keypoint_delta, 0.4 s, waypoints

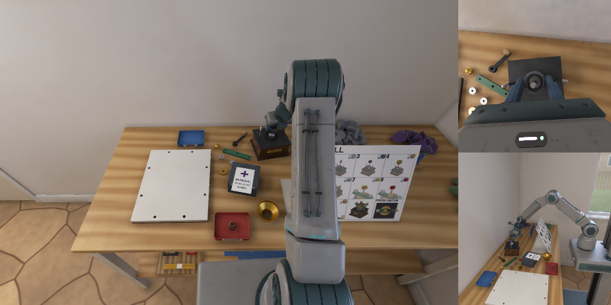R 198 659 732, -9 90 42, 98 0 20, 46. Base. Head -3 49. Camera 800, 0 75 66, 100 0 0

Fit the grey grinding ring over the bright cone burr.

R501538500509501502489501498
